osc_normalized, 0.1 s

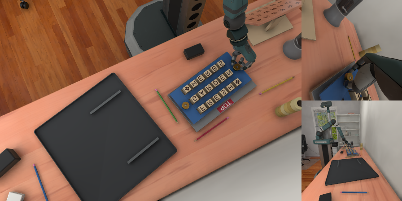R -36 556 802, 25 14 -96, -51 86 0, 13, tips 15 26 124, 16 65 124, 6 44 65. Base. Camera 478 767 1849, -10 -22 -97, -90 44 0

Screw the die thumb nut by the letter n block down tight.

[0.004, 0.000, 0.005, -0.038, 0.080, -0.097, 1.00, 0.000, 0.000, 0.000, 0.000, 0.000, 0.000, 0.000, 0.000, 0.000, 0.000, 0.000, 0.000]
